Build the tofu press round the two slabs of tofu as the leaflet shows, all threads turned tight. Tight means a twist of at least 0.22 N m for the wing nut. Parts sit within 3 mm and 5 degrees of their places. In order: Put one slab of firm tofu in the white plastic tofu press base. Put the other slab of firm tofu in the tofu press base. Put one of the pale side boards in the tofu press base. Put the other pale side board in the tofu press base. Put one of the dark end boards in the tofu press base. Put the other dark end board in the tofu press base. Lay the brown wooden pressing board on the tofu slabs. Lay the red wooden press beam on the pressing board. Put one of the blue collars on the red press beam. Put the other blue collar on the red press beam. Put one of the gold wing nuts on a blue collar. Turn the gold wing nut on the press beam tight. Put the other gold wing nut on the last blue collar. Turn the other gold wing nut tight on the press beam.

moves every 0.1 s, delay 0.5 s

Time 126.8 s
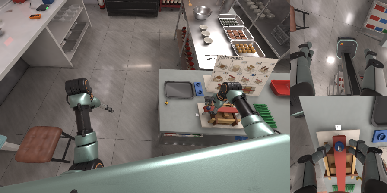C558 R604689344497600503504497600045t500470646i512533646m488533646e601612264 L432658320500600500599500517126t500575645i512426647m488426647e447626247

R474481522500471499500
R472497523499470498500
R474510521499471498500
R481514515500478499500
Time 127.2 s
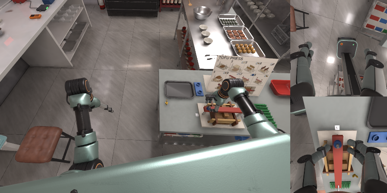C558 R602682345498600504496496600042t500470646i512529646m488530646e603610264 L432658320500600500599500517126t500575645i512426647m488426647e447626247

R488512509501486499500
R494506503500493499500
R498501499500498500500
hold
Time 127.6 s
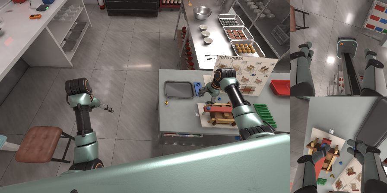C558 R590678356498600502452498587042t500470646i512529646m488529646e591614275 L432658320500600500599500517126t500575645i512426647m488426647e447626247

hold
hold
hold
hold
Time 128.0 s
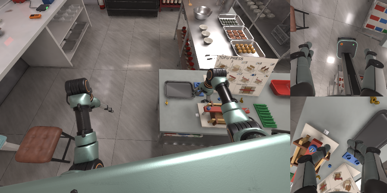C558 R587681358499600501440498580042t500470646i512529646m488529646e586615278 L432658320500600500599500517126t500575645i512426647m488426647e447626246

R500498499
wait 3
B500498500
B499492502
B497483505
R502500499 B496473507
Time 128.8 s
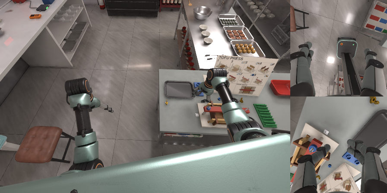C558 R587681358499600502440498580042t500470646i512529646m488529646e587615278 L432658320500600500599500517126t500575645i512426647m488426647e447626247

B495465509
B494458511
B493451513
B493444515
B492440516
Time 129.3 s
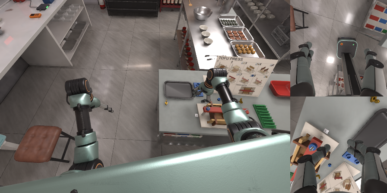C558 R588681358499600502440498580042t500470646i512529646m488529646e589615278 L433658320500600500599500517126t500575645i512426647m488426647e449626246

B491437517
B491435518
B491432519
B491432518
